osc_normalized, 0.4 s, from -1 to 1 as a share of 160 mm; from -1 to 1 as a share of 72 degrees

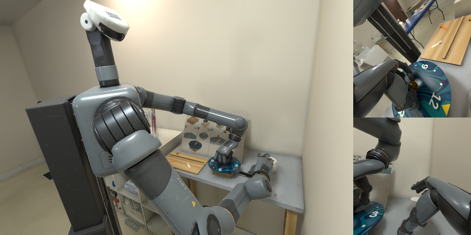R 626 1 77, 29 75 -60, 79 16 59, 96, tips 17 -13 122, 29 104 124, 6 107 125, -18 107 121. L 520 110 58, 0 0 -100, 98 19 0, 14, tips 17 -25 108, 26 -67 109, 6 -44 75, -13 -40 67. Base. Camera 105 -595 592, 24 92 -30, 95 -28 -11

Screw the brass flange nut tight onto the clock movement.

[0.000, 0.000, 0.000, 0.000, 0.000, 0.000, -1.00, 0.000, 0.000, 0.000, 0.000, 0.000, 0.000, 0.000, 0.000, 0.000, 0.000, 0.000, 0.000, 0.016, 0.006, 0.005, -0.002, 0.001, 0.651, 0.71, 0.000, 0.000, 0.000, 0.000, 0.000, 0.000, 0.000, 0.000, 0.000, 0.000, 0.000, 0.000, 0.000, 0.000, 0.000]
